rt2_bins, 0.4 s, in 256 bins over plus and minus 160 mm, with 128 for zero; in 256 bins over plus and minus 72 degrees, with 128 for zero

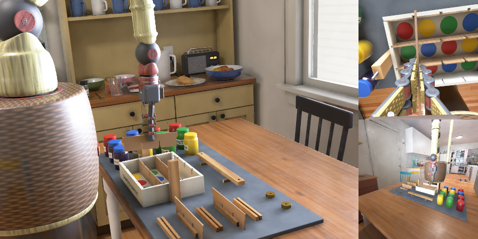R 376 180 169, -6 -1 -100, 11 -99 0, 2. Camera 224 -1235 608, 17 95 -26, 98 -20 -7

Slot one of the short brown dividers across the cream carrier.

0 127 128 104 128 128 133 255
